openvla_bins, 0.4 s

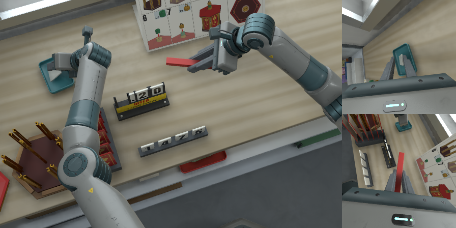R 65 -143 1261, -57 22 80, 10 -94 33, 18. L -363 -149 1387, -61 1 79, 79 -3 61, 30. Camera 2132, 0 -33 -94

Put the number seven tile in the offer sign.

128 128 128 128 128 128 0 144 126 104 128 128 129 59
